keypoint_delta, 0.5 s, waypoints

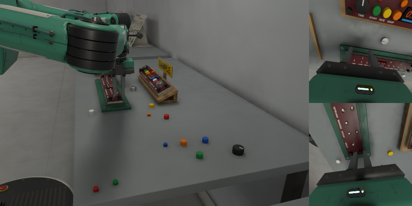R -133 317 906, 0 100 0, 96 0 27, 18. L -150 291 1184, 0 100 0, 28 0 -96, 48. Base. Camera 1179, 0 37 93, 100 0 0

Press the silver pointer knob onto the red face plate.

R625489386468500506532501497 L552530419 B500500500
